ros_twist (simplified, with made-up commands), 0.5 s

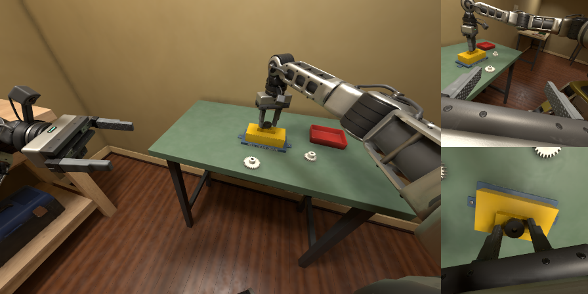R 583 -352 89, 0 0 -100, 14 99 0, 44. L 429 110 214, -21 -97 -15, -97 22 -5, 110. Camera 121 -24 424, 73 -21 -65, -28 -96 0

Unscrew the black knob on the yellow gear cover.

right_twist: {linear: {x: 0.000, y: 0.000, z: 0.005}, angular: {x: 0.00, y: 0.00, z: -0.98}}
right_gripper: {position: 0.044}
left_twist: {linear: {x: 0.000, y: 0.000, z: 0.000}, angular: {x: 0.00, y: 0.00, z: 0.00}}
left_gripper: {position: 0.110}
